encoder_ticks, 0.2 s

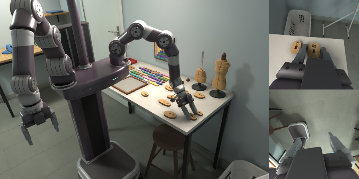R joints 41 16 14 118 0 32 -41, 307 -401 1005, 0 0 -100, 0 -100 0, 94. L joints 34 51 47 75 -47 -37 8, 497 362 780, 66 -8 -74, -13 -99 0, 52. Torso joints 743. Base. Camera 1003 -499 1514, -67 56 -49, 67 74 -6
2512,2226,2208,3393,2049,2414,1583,94,2431,2629,2577,2900,1511,1630,2142,52,743,0,0,2048

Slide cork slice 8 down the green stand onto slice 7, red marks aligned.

2512,2227,2208,3393,2048,2414,1584,94,2431,2631,2578,2899,1513,1629,2140,52,743,0,0,2048
